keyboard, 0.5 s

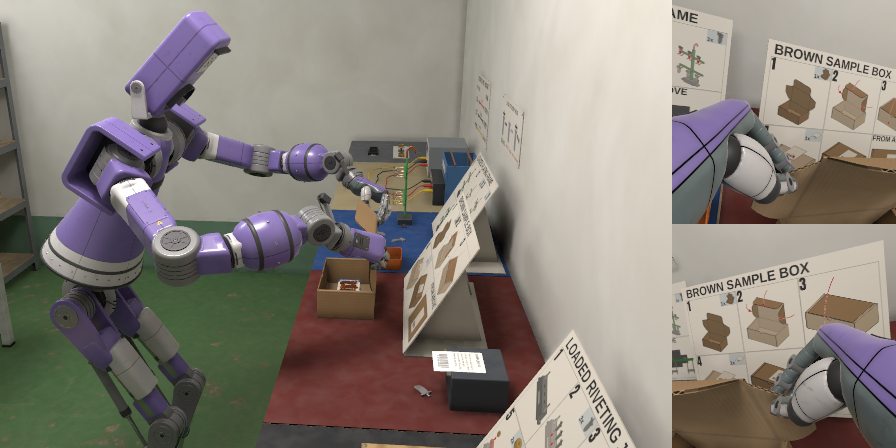R 86 584 1454, 13 67 73, 98 2 -19, 0, tips 16 40 124, 22 52 125, 5 53 124, -12 52 122. L 109 581 1718, 0 67 -74, -100 -1 -1, 0, tips 15 -40 124, 19 -52 126, 4 -52 124, -12 -51 122. Base. Camera 1586, 0 33 94, 100 0 0

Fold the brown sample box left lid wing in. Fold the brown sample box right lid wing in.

R> a12 f1 w5 i3 e19 j6 index 0 2 1 L> a13 f1 s2 k2 q20 j7
